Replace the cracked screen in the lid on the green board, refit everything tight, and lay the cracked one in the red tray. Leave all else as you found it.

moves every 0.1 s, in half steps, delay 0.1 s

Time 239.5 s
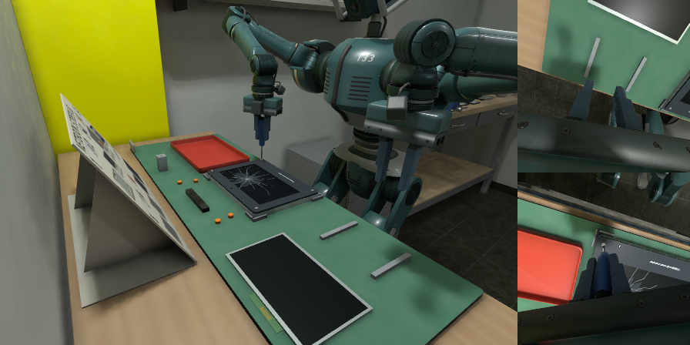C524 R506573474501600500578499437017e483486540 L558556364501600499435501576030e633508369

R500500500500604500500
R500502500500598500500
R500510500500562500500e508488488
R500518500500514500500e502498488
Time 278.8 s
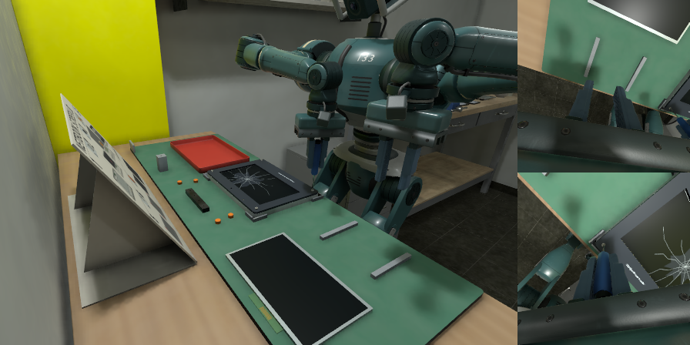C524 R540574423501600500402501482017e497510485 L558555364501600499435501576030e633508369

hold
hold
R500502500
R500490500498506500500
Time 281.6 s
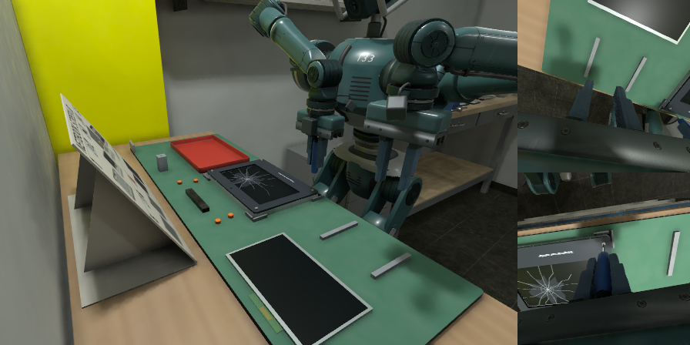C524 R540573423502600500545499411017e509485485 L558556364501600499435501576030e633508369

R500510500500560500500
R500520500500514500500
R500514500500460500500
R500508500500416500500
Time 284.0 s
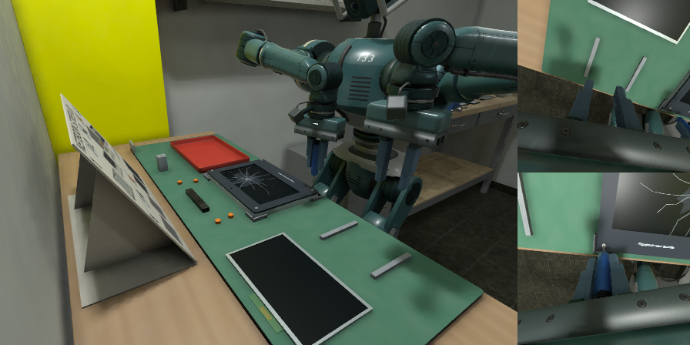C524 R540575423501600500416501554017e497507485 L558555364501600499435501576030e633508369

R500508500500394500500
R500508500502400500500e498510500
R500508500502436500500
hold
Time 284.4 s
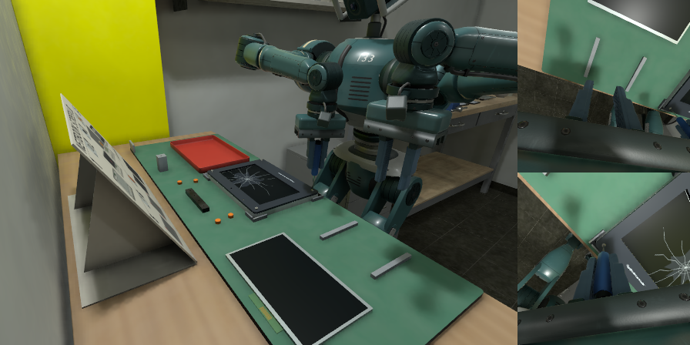C524 R540575423501600500401501484017e497510485 L558556364501600499435501576030e633508369

hold
R500508500500498498500
hold
hold
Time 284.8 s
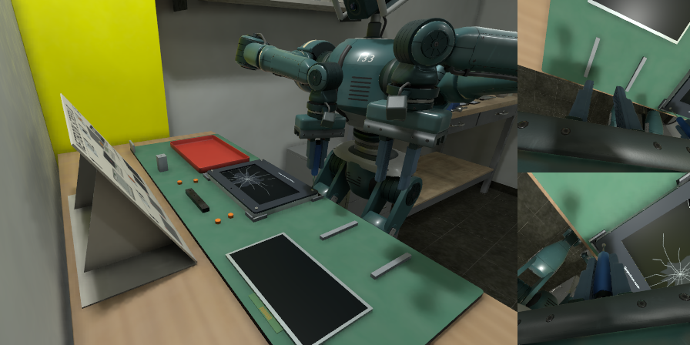C524 R540575423501600500402501479017e497510485 L558555364501600499435501576030e633508369

R500498500
R500490500500506500500
R500488500500544500500
R500494500500582500500
R500500500500600500500
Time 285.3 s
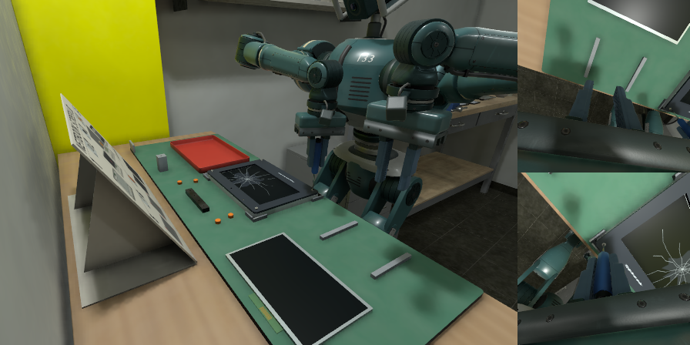C524 R540573423502600500400502493017e497509485 L558556364501600499435501576030e633508369

R498500500500604500500
R500500500498604500500
R500500500498606500500e504480502
R500500500500606498500
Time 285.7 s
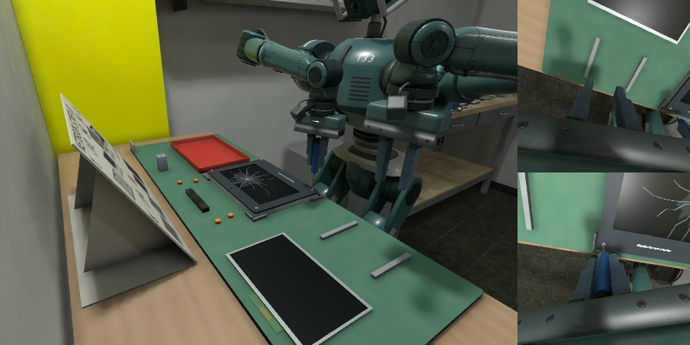C524 R540573423501600500430501571017e498505486 L558556364501600499435501576030e633508369

R500500500500604498500
R500500500500604500500
R500500500500604500500
R500500500500604500500e510478500
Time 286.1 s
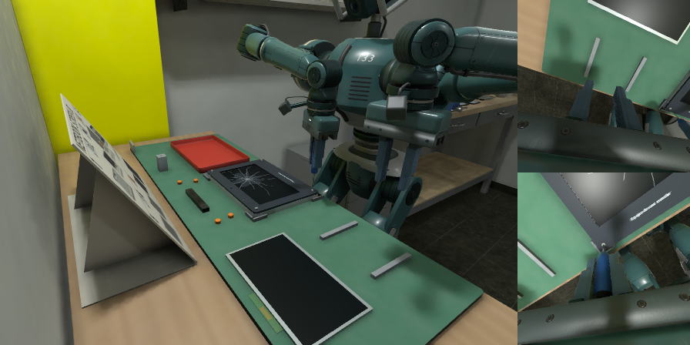C524 R540573423502600500491500600017e499502486 L558556364501600499435501576030e633508369

R500500500500604500500
R500498500500606500500
R500500500500606500500
R500500500500604500500
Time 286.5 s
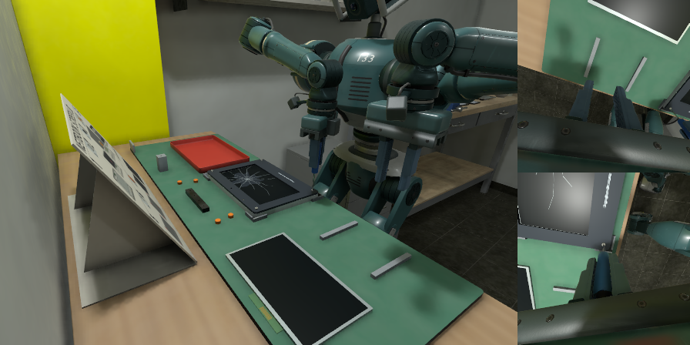C524 R540573423502600500565499576017e501498486 L558556364501600499435501576030e633508369

R500500500500604500500e514472502
R500500500498604500500
R500500500500606500500
R500500500500606500500
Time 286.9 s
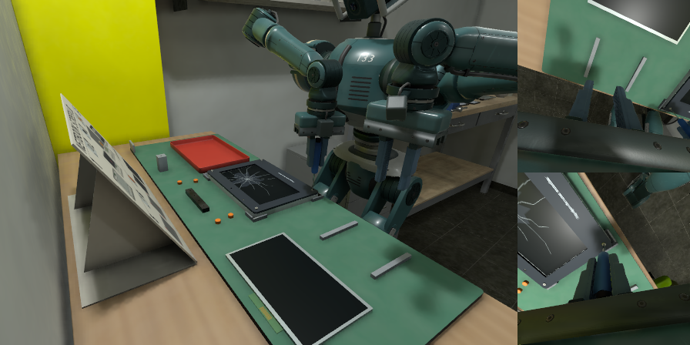C524 R540573423502600500600498508017e504493486 L558556364501600499435501576030e633508369

R500500500500604500500
R500500500500604500500
R500498500500604500500
R500500500500604500500
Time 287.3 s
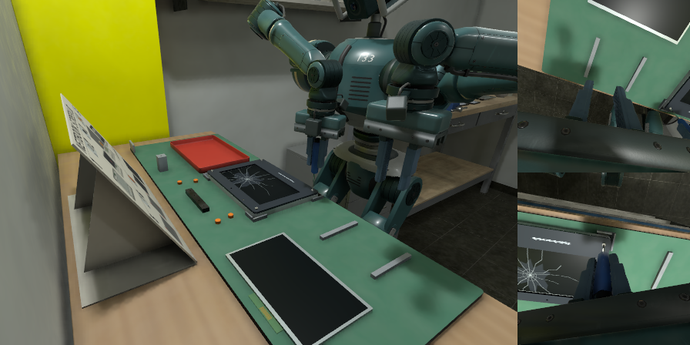C524 R540573423502600500576499435017e508487485 L558556364501600499435501576030e633508369

R500502500500598500500
R500510500500560500500
R500518500500514500500e496512494
R500516500500460500500e476528499
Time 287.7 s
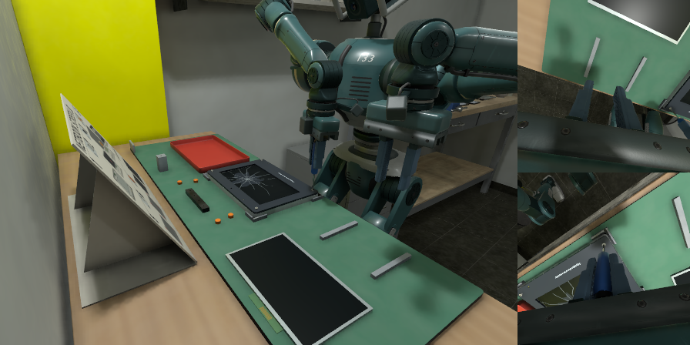C524 R540574423501600500521500402017e512483485 L558556364501600499435501576030e633508369

R500512500500416500500
R498512500500396498500
R500512500500394498500
R500512500500394500500
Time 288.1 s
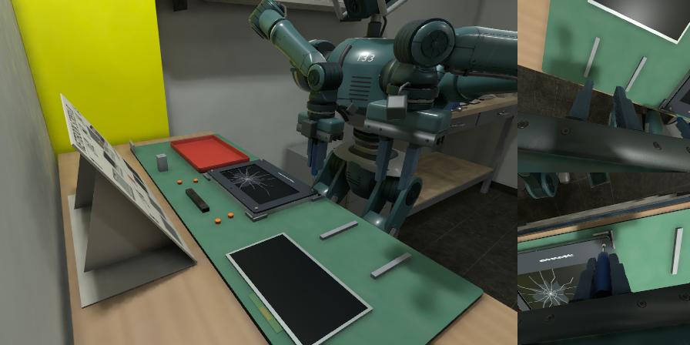C524 R540575423502600500572499431017e506490485 L558556364501600499435501576030e633508369

R500512500500392500500
R500512500500392500500
R500512500500392500500
R500512500500392500500
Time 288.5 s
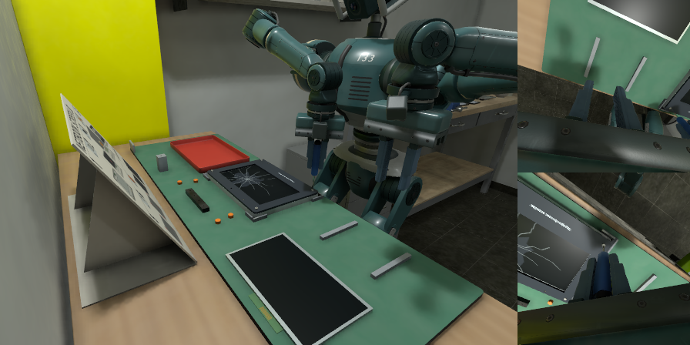C524 R540575423501600500600499492017e503495485 L558556364501600499435501576030e633508369

R500512500500392500500
R500512500502394500500e490522500
R500512500502392500500e492522498
R500512500500392498500e490524500
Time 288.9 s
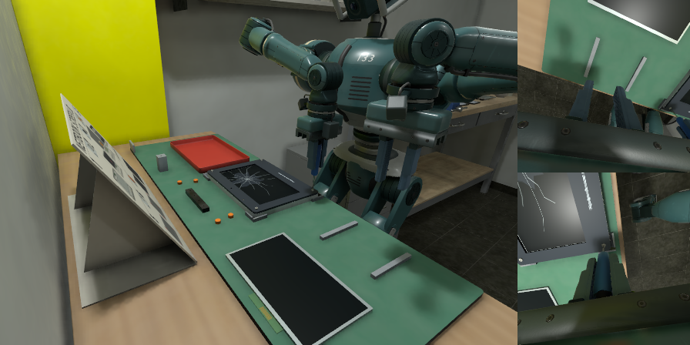C524 R540575423501600500569499572017e500500485 L558555364501600499435501576030e633508369

R498512500500392498500
R500512500500394500500
R500512500500394500500
R500512500500394500500
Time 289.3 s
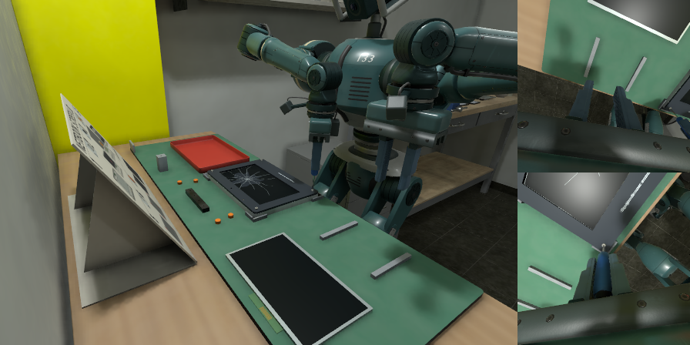C524 R540575423501600500507500600017e499503485 L558556364501600499435501576030e633508369

R500512500500392500500
R500512500502392500500
R500512500502392500500
R500512500500392500500e496514500
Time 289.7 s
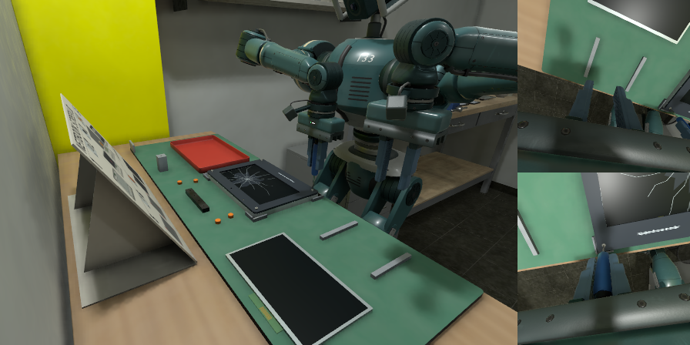C524 R540574423501600500435501576017e497507485 L558555364501600499435501576030e633508369

R500512500500392500500
R500512500502394500500
R500512500502400500500
R500512500500436498500
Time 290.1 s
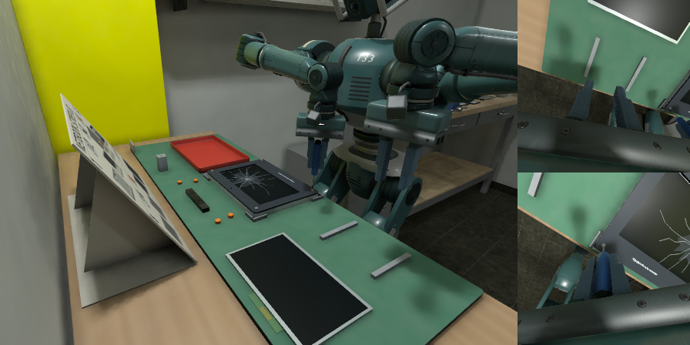C524 R540574423501600500400501498017e497510485 L558555364501600499435501576030e633508369

R500512500500476498500
hold
hold
R500500500
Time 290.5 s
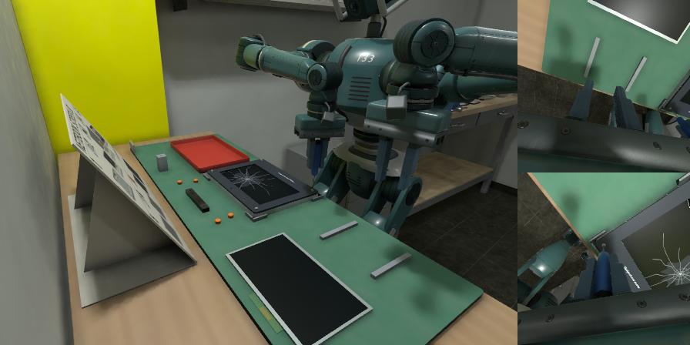C524 R540574423501600500402501480017e497510485 L558555364501600499435501576030e633508369

R500490500500506500500
R500488500500542500500
R500494500500582500500
R500500500500600498500
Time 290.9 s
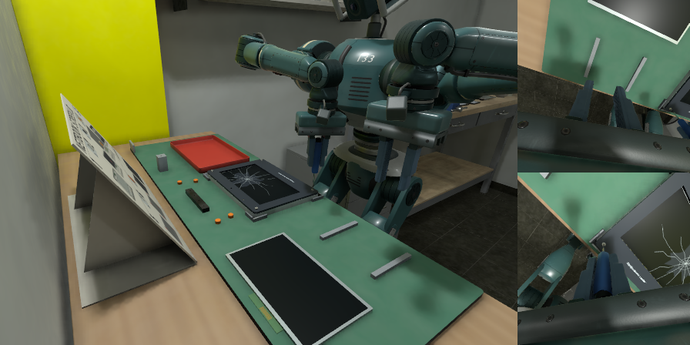C524 R540573423501600500400501501017e497509485 L558556364501600499435501576030e633508369

R500500500500604498500e502484502
R498500500500604500500
R500500500500604500500
R500500500500604500500
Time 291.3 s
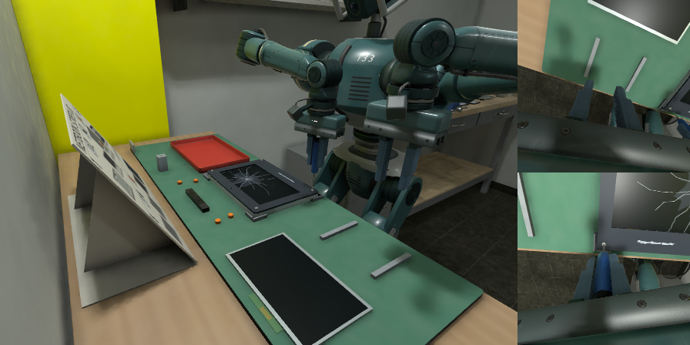C524 R540573423502600500437501578017e498506486 L558555364501600499435501576030e633508369

R500500500500606500500
R500500500500606500500
R500500500500604500500e510474500
R500500500500604500500
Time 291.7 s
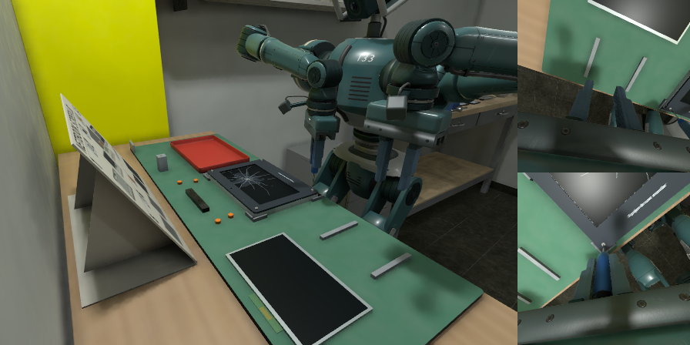C524 R540573423502600500511500599017e499502486 L558556364501600499435501576030e633508369

R500500500500606500500
R500500500500604500500
R500500500500604500500
R500500500498604500500
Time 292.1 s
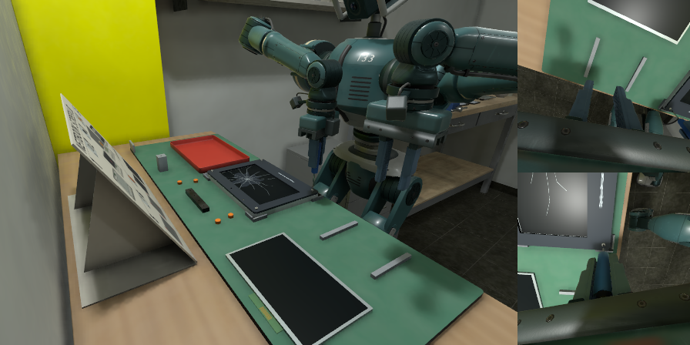C524 R540573423502600500572498570017e500498486 L558556364501600499435501576030e633508369

R500500500500604500500
R500500500500604500500
R500500500500606500500
R500500500500606500500
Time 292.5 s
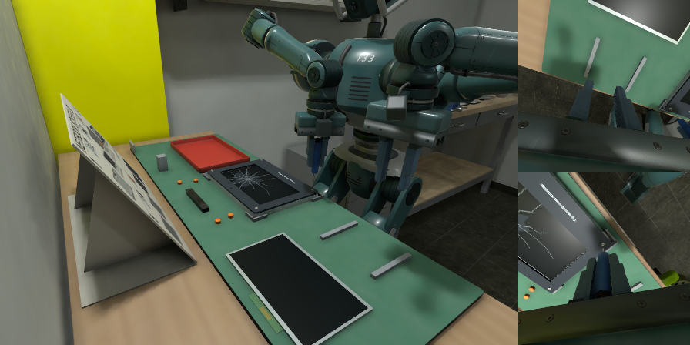C524 R540573423502600500600498499017e503494486 L558556364501600499435501576030e633508369

R500498500500604500500e522470499
R500498500500604500500
R500500500500604500500
R500500500500604500500
